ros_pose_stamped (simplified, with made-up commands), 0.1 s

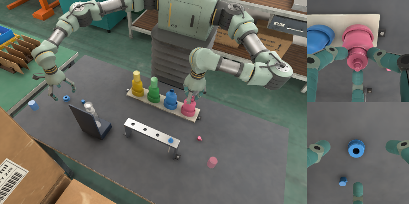R 599 -457 65, 0 0 -100, -100 -8 0, 90, tips 0 -53 147, 46 26 147, -46 27 147. L 389 181 137, 0 0 -100, -49 87 0, 34, tips 0 24 147, 22 -13 147, -22 -13 146. Base. Camera 1012 274 861, -56 -26 -79, -44 90 1
right_pose: {position: {x: 0.5991, y: -0.4574, z: 0.0654}, orientation: {x: 0.734, y: -0.680, z: -0.001, w: 0.002}}
right_gripper: {position: 0.0904}
right_thumb: {thumb_x: 0.0000, thumb_y: -0.0532, thumb_z: 0.1469}
right_index: {index_x: 0.0462, index_y: 0.0265, index_z: 0.1467}
right_middle: {middle_x: -0.0459, middle_y: 0.0266, middle_z: 0.1469}
left_pose: {position: {x: 0.3891, y: 0.1815, z: 0.1369}, orientation: {x: -0.255, y: 0.967, z: 0.000, w: 0.000}}
left_gripper: {position: 0.0344}
left_thumb: {thumb_x: 0.0000, thumb_y: 0.0243, thumb_z: 0.1468}
left_index: {index_x: 0.0220, index_y: -0.0126, index_z: 0.1470}
left_middle: {middle_x: -0.0224, middle_y: -0.0130, middle_z: 0.1465}
base: {forward: 0.0000, left: 0.0000, turn_left: 0.000}

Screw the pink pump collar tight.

right_pose: {position: {x: 0.5989, y: -0.4576, z: 0.0654}, orientation: {x: 0.734, y: -0.680, z: 0.000, w: 0.002}}
right_gripper: {position: 0.0905}
right_thumb: {thumb_x: 0.0000, thumb_y: -0.0533, thumb_z: 0.1471}
right_index: {index_x: 0.0458, index_y: 0.0264, index_z: 0.1467}
right_middle: {middle_x: -0.0463, middle_y: 0.0267, middle_z: 0.1469}
left_pose: {position: {x: 0.3894, y: 0.1814, z: 0.1368}, orientation: {x: -0.284, y: 0.959, z: 0.001, w: 0.000}}
left_gripper: {position: 0.0256}
left_thumb: {thumb_x: 0.0000, thumb_y: 0.0193, thumb_z: 0.1468}
left_index: {index_x: 0.0170, index_y: -0.0096, index_z: 0.1470}
left_middle: {middle_x: -0.0184, middle_y: -0.0110, middle_z: 0.1465}
base: {forward: 0.0000, left: 0.0001, turn_left: 0.000}
